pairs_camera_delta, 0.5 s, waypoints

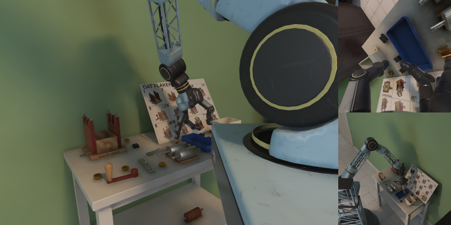R 148 49 963, 49 81 33, -87 44 20, 30, tips 0 -28 176, 30 124 157, 0 26 178, -30 124 157. Base. Camera 1155, -4 -98 -22

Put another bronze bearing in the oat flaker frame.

position x=+3 y=+21 z=+3 rotation rx=+0.1 ry=-0.1 rz=-0.1 grip=+1 thumb thumb_x=+0 thumb_y=+0 thumb_z=+0 index index_x=+0 index_y=-1 index_z=+0 middle middle_x=+0 middle_y=+0 middle_z=+0 ring ring_x=+0 ring_y=+0 ring_z=+0 | base forward=+0 left=+0 turn_left=+0.0
